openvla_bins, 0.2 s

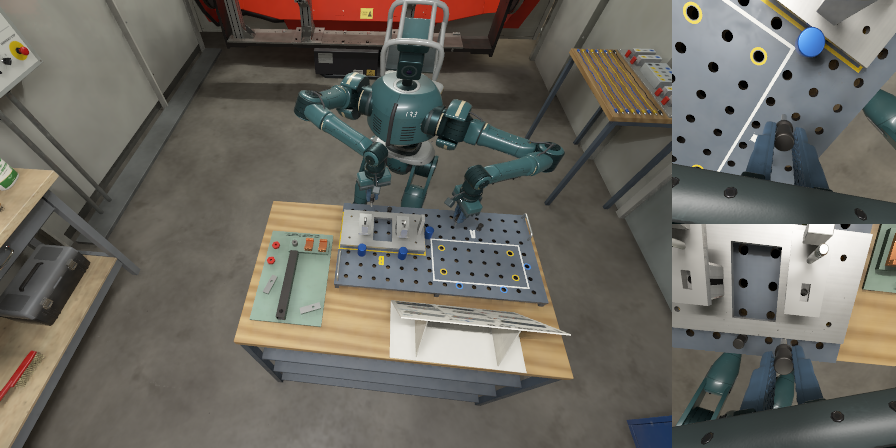R 134 -101 1190, 3 58 82, -97 20 -10, 19. L 446 -25 1165, 3 57 82, -23 -79 56, 19. Base. Camera 1915, -3 -57 -82

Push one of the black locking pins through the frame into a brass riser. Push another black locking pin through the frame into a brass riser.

105 147 107 125 89 74 0 97 130 111 127 121 119 0 128 128 128
